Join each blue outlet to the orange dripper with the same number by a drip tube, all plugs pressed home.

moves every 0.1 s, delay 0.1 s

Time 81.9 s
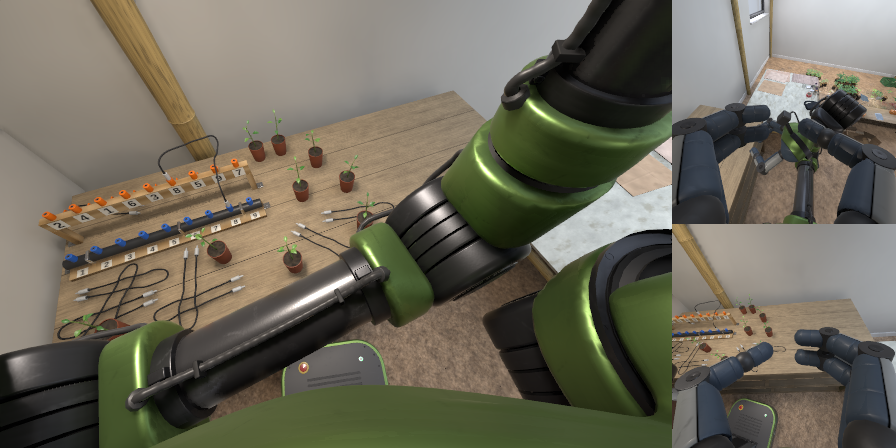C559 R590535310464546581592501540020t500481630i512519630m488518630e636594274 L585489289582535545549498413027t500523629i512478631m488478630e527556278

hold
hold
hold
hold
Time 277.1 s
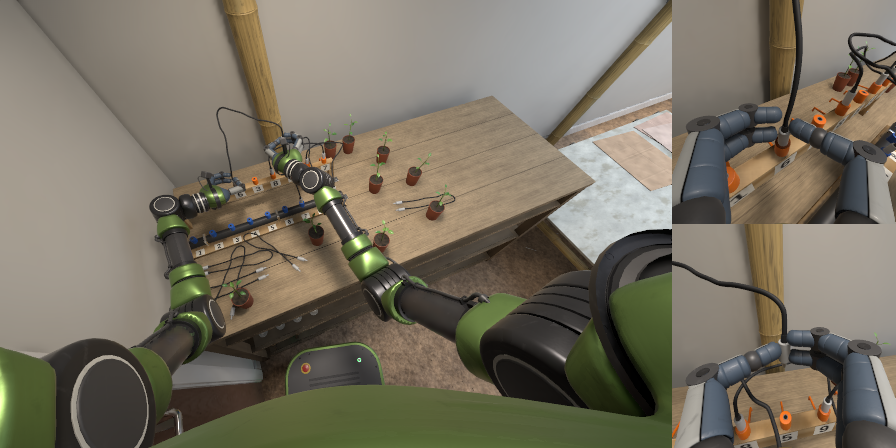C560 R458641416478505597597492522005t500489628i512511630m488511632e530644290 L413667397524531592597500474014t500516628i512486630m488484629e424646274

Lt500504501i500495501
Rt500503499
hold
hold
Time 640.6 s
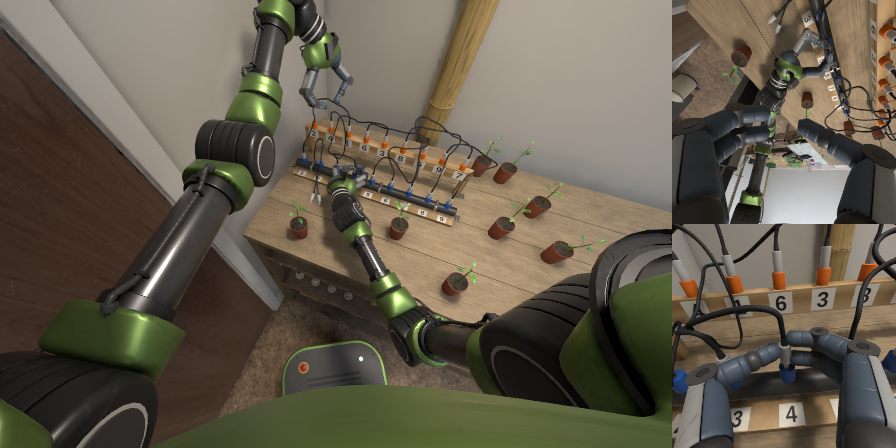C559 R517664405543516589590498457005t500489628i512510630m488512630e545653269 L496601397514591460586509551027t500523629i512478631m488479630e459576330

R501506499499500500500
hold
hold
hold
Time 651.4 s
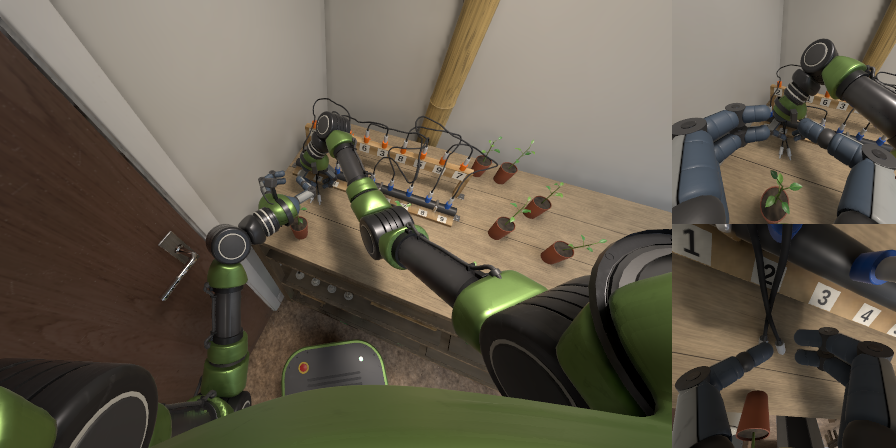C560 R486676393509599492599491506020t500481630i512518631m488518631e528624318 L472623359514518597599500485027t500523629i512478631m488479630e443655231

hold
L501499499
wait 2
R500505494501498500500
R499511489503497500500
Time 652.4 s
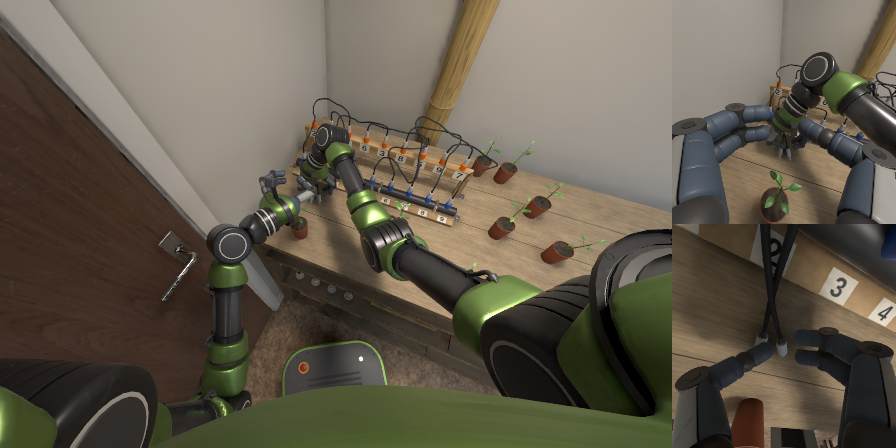C560 R485681389510599497599491511020t500481630i512518631m488518631e529629313 L472623359514518597599500485027t500523629i512478631m488479630e443655232

R500514495501499500500
R500510498
R500511498
R500509499t500498501
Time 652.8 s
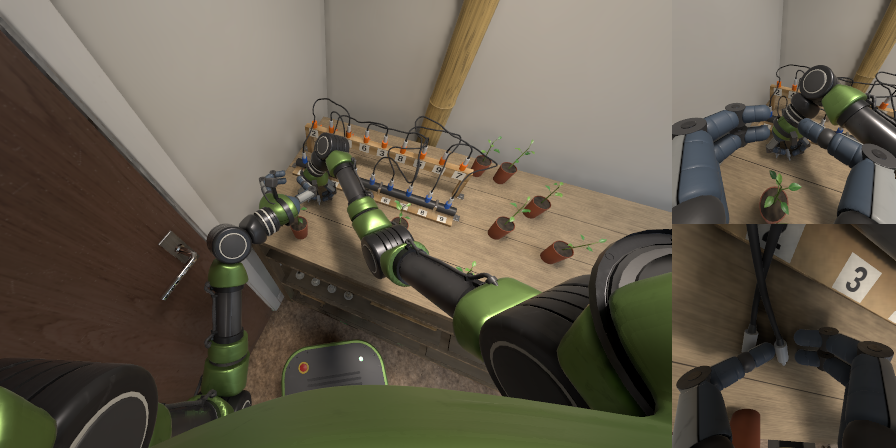C559 R485686388509600498599491512018t500482629i512518631m488518631e529631310 L472623359514518597599500485027t500523629i512478631m488479630e443655232

Rt500497502
Rt500496503
R502506499t500495504
Rt500494504
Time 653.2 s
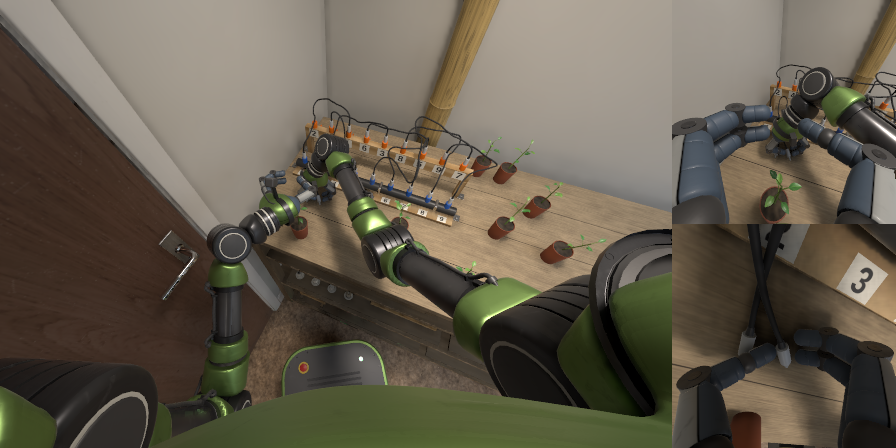C559 R485687388509600499599492512017t500484627i512518631m488518631e530631311 L472623359514518597599500485027t500523629i512478631m488479630e443655232

Rt500493505
hold
Rt500492506
Rt500499504i500496500m500496500
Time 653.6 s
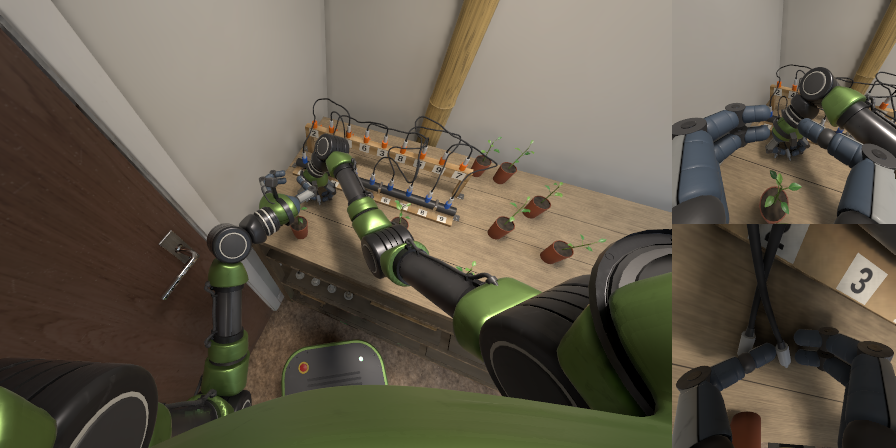C559 R485687388508600499599492512017t500484627i512518631m488518631e530631311 L472623359514518597599500485027t500523629i512478631m488479630e443655233

Rt500501503i500495500m500495500
Rt500502502i500495500m500495500
Rt500502502i500495500m500495500
Rt500498502i500500499m500499500
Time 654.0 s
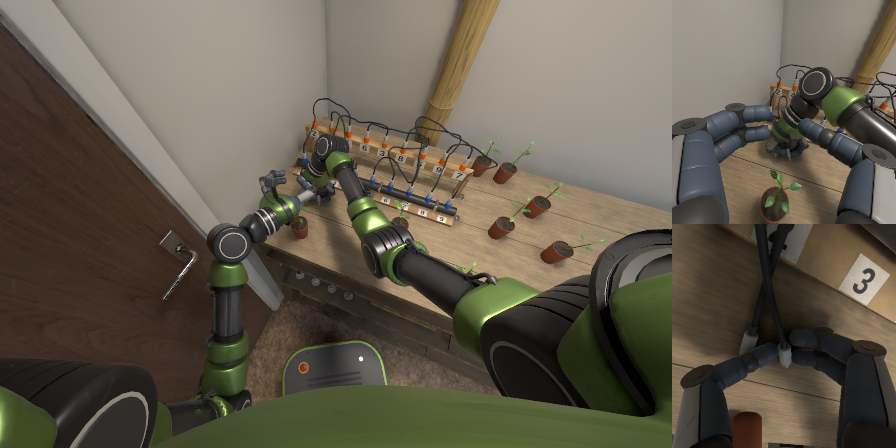C559 R485687388508600499599492512010t500487627i512513631m488514631e530631311 L472623359514518597599500485027t500523629i512478631m488479630e443655233

Rt500499501i500499499m500498498
Rt500501500i500498498m500497497
Rt500503499m500496497
Rt500502500
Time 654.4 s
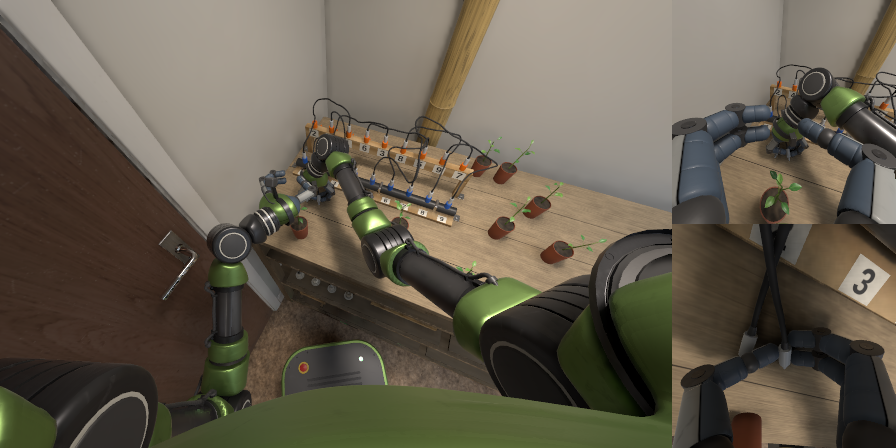C559 R485687388509600499599492512007t500487626i512512629m488512630e530631311 L472623359514518597599500485027t500523629i512478631m488479630e443655232

Ri500498500
Rt500502501
Ri500498499
Rm500496499
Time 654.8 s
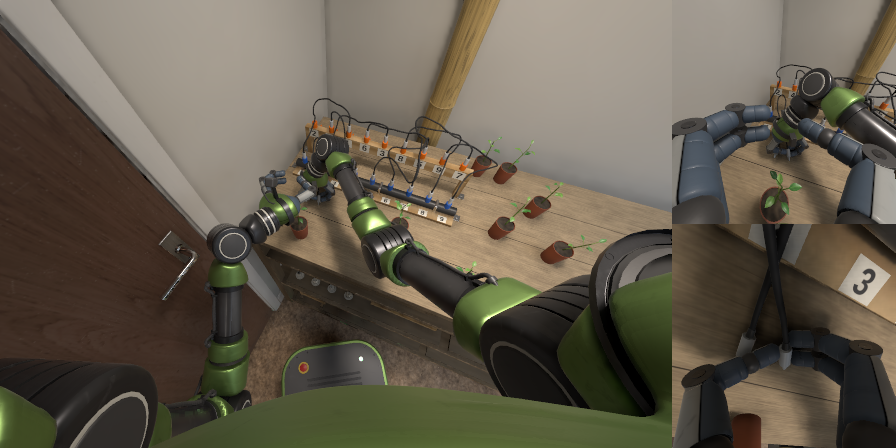C559 R485687388509600499599491512006t500488625i512511629m488512630e530631311 L472623359514518597599500485027t500523629i512478631m488479630e443655232

hold
hold
R503502498t500499502i500501500m500498499
R502499498t500495503i500504501m500503500
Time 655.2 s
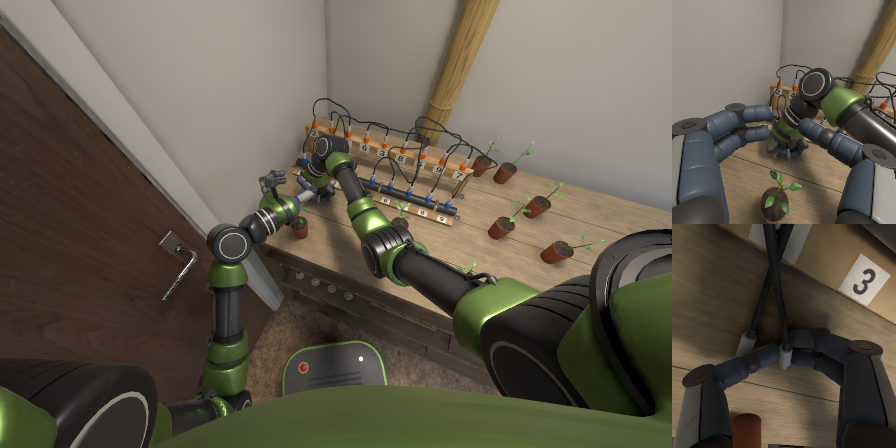C559 R485687388509600498599491512006t500488626i512511629m488512630e530631311 L472623359514518597599500485027t500523629i512478631m488479630e443655232

R502496498t500493504i500506502m500505501
R502493498t500493503i500506501m500505500
R501493496t500493503m500504500
R501496495i500502500m500502500
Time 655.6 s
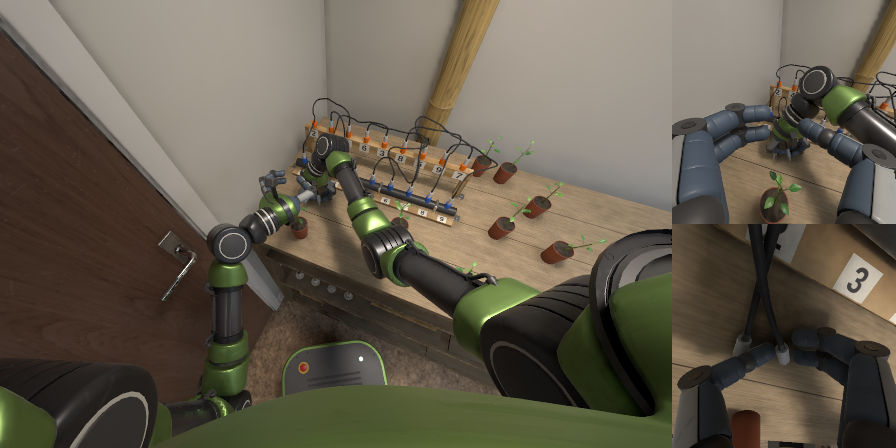C560 R485686387509600498599491512018t500482629i512517631m488517630e530631310 L472623359514518597599500485027t500523629i512478631m488479630e443655232

R501503495t500499500
R501510497t500501500
R501510499
R501508499
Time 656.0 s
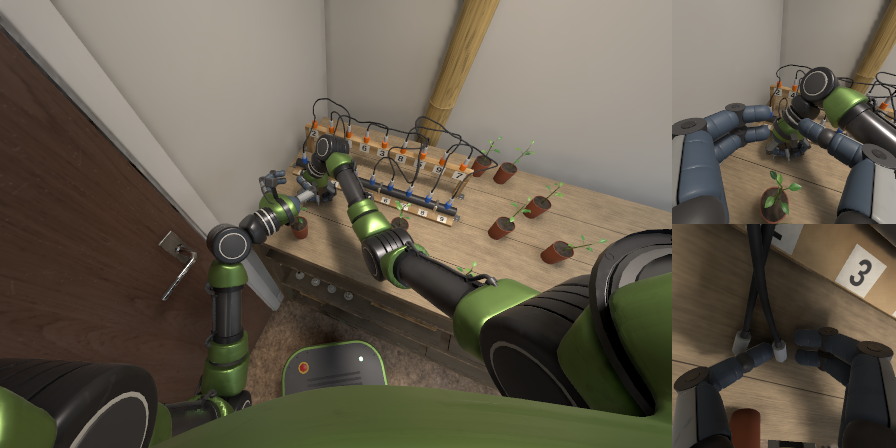C559 R485686386509600498599491512019t500482628i512518631m488518630e530632309 L472623359514518597599500485027t500523629i512478631m488479630e443655232

hold
Rt500498503
Rt500497504
Rt500501503i500496500m500496500
Rt500502503i500495500m500495500
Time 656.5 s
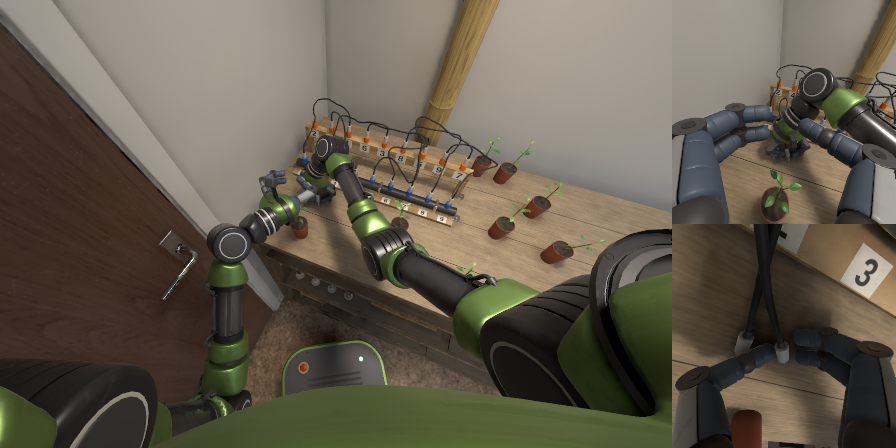C559 R485687387509600499599492512018t500483627i512518631m488518630e530632310 L472623359514518597599500485027t500523629i512478631m488479630e443655233

Rt500502502i500495500
Rt500502502i500495500m500495500
Rt500502502i500496500m500496500
Rt500498502i500500499m500499500
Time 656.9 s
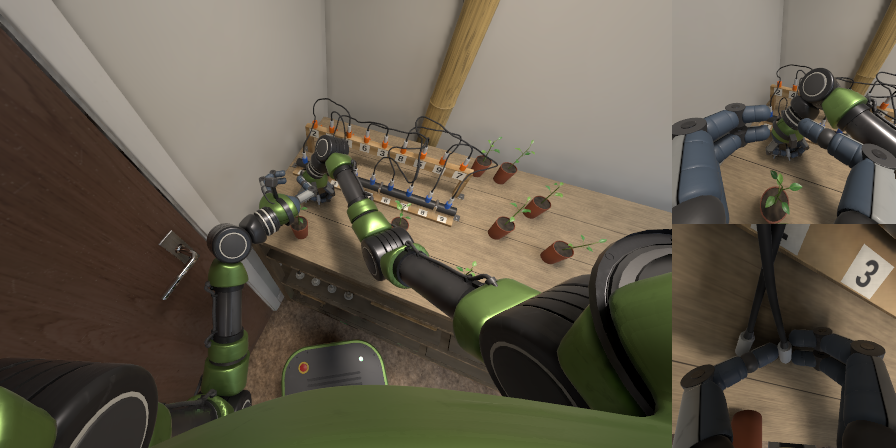C559 R485687387509600499599492512009t500487627i512513631m488513631e530632310 L472623359514518597599500485027t500523629i512478631m488479630e443655232

Rt500500501i500499498m500498498
Rt500502499i500497498m500497497
hold
Rt500503500m500497498
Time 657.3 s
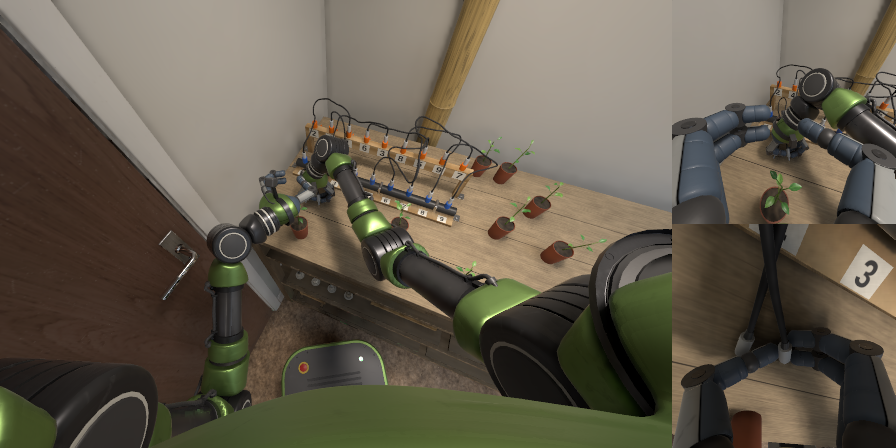C559 R485687387509600499599491512008t500487626i512511630m488512630e530632310 L472623359514518597599500485027t500523629i512478631m488479630e443655232

Rt500502501
hold
hold
R503503499m500496498
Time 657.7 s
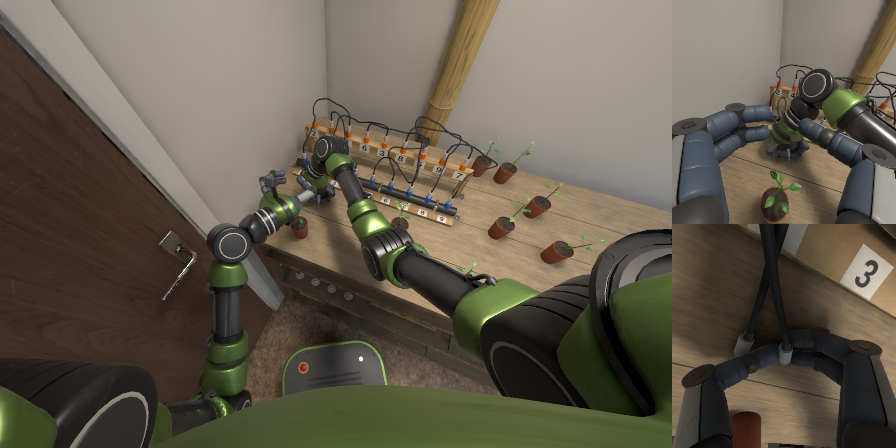C559 R485687387509600499599491512006t500488626i512511629m488512629e530632309 L472623359514518597599500485027t500523629i512478631m488479630e443655232

R503502499t500502500i500497499
R503500499
R503497499m500496499
R502491499t500503500
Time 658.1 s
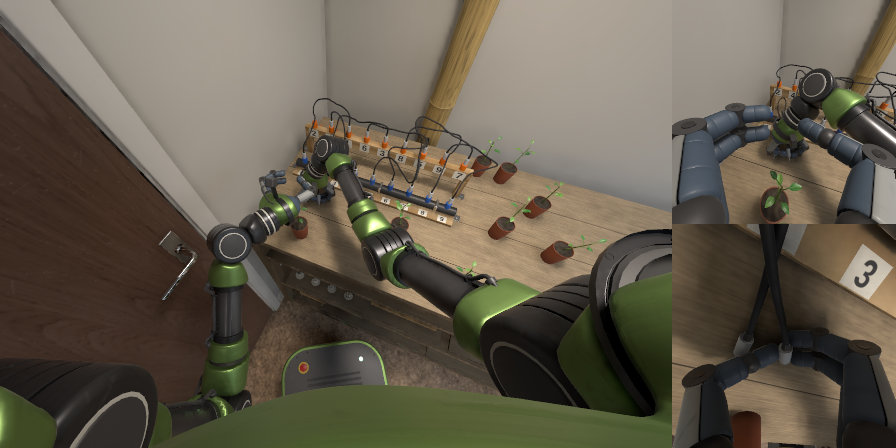C559 R485687386509600498599491512006t500488626i512510630m488512629e530632309 L472623359514518597599500485027t500523629i512478631m488479630e443655232

R501484499
R499476500t500504499m500495498
R499469500
R498461502500500501500i500497499
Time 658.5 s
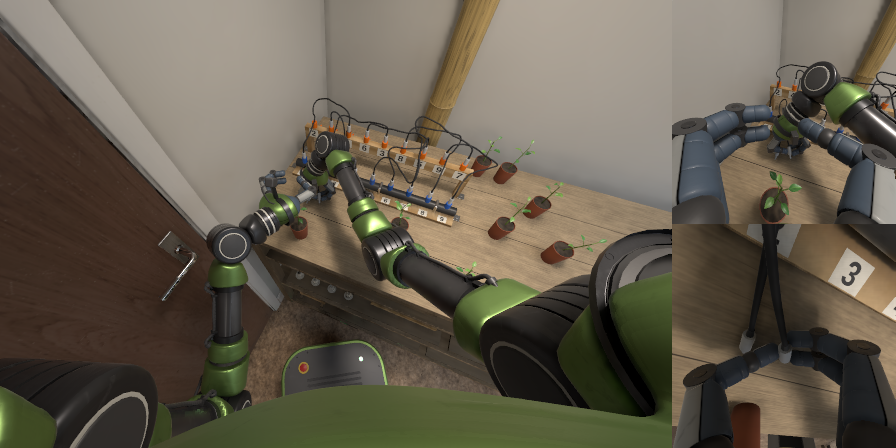C560 R485683386509600498599491512006t500488627i512510630m488512630e530632309 L472623359514518597599500485027t500523629i512478631m488479630e443655232

R498454503t500504498
R498446504501501501500 L501500501
R498440505503501501500 L501501502
R498433507506502501500 L501501504
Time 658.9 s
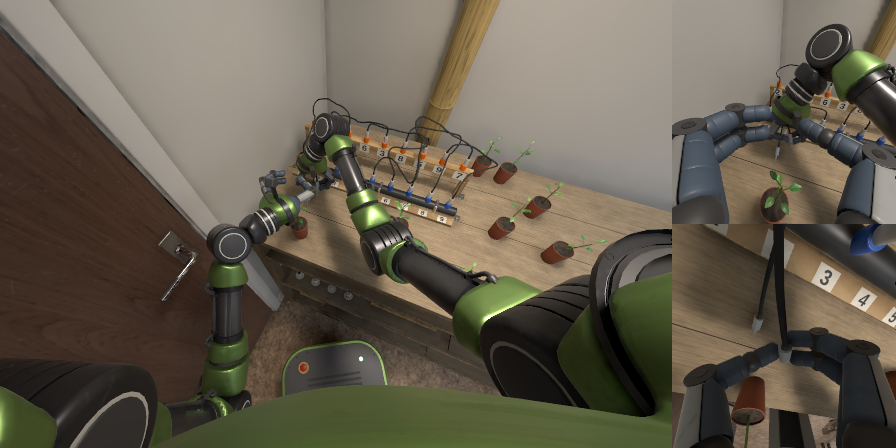C560 R485668387508600498599492512006t500488627i512510630m488512630e529629312 L472623359514518597599500485027t500523629i512478631m488479630e443655232

R498428509508503501500 L501501505
R497423510510504501500 L501502507
R497421511511504502500 L501503509
R496419512513504502500 L501503512
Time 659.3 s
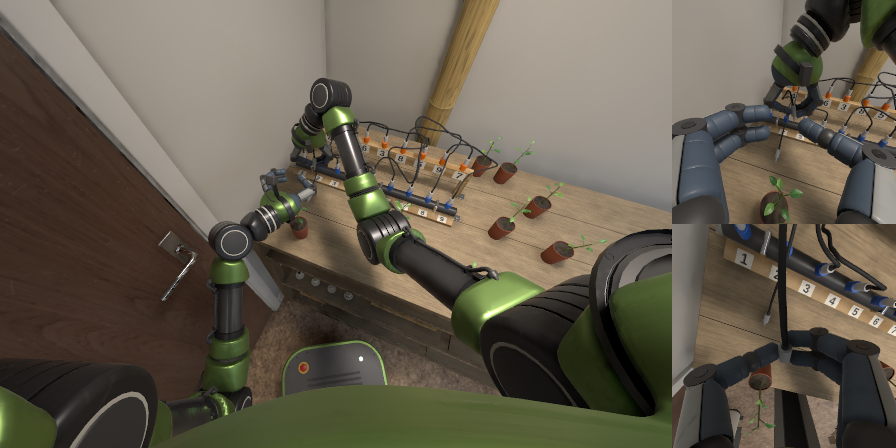C560 R484643391507599507599492508006t500488627i512510630m488512630e526624317 L473623361514518597599500485027t500523629i512478631m488479630e443655234

R496417513514505501500 L501503514
R495416515515505501500 L501504516
R494415515516505500500 L501504518
R493415516517505500500 L501505520
